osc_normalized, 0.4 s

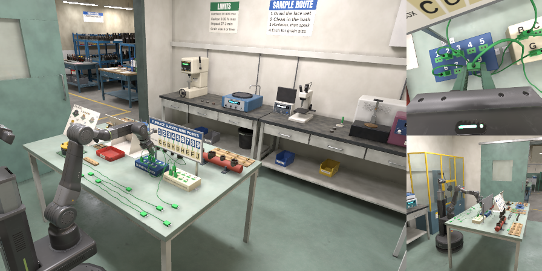R 696 15 165, 45 6 -89, -12 -98 -13, 24. Base. Camera -378 -1280 948, 73 58 -36, 63 -77 4

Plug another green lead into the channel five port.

[0.300, -0.147, -0.281, -0.180, -0.187, 0.191, 1.00, 0.000, 0.000, 0.000]
